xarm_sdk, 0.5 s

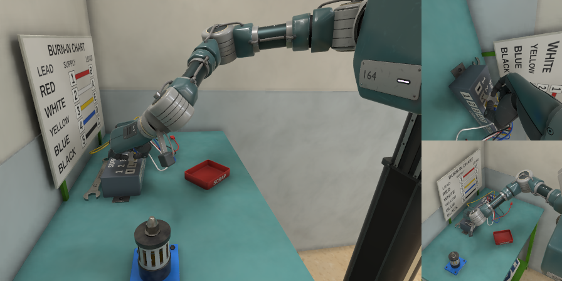R 618 -183 898, 3 -64 -77, 100 6 -1, 4, tips 19 33 107, 18 59 109, 7 45 62, -10 43 55, -22 43 50. Base. Camera 520 414 1194, -18 -90 -39, -98 18 4
arm.set_servo_cartesian([618.2, -183.0, 897.9, -179.2, 40.0, 93.9])
arm.set_gripper_position(36)
arm.move_thumb(19.1, 32.8, 106.8)
arm.move_index(18.4, 58.7, 109.0)
arm.move_middle(6.5, 44.9, 62.5)
arm.move_ring(-9.8, 43.1, 55.4)
arm.move_little(-22.1, 42.5, 50.4)
base.move(0.0, 0.0, 0.0)

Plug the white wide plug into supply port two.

arm.set_servo_cartesian([617.2, -183.1, 895.0, -179.2, 40.0, 93.9])
arm.set_gripper_position(0)
arm.move_thumb(19.8, 38.9, 103.8)
arm.move_index(19.4, 51.2, 105.4)
arm.move_middle(6.5, 45.0, 62.4)
arm.move_ring(-9.9, 43.2, 55.3)
arm.move_little(-21.8, 42.5, 50.3)
base.move(0.0, 0.2, 0.0)
